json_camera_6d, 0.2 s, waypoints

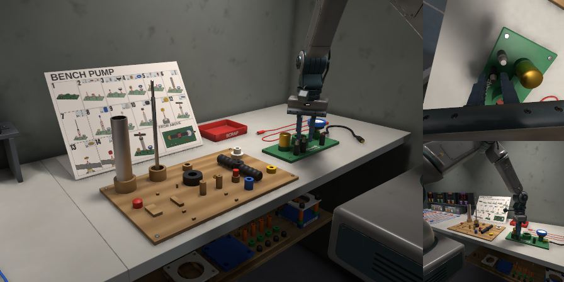R 284 -12 1006, 0 94 35, -94 -12 33, 23. Base. Camera 386, 0 -94 -34
{"arm": {"position": [0.284, -0.012, 1.006], "rotation": [-0.354, 0.324, -0.877, -0.935, -0.119, 0.333], "gripper": 0.023}, "base": [0.000, 0.000, 0.000]}

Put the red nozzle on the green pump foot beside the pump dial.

{"arm": {"position": [0.283, -0.018, 1.002], "rotation": [-0.350, 0.325, -0.879, -0.937, -0.118, 0.329], "gripper": 0.023}, "base": [0.000, 0.000, 0.000]}
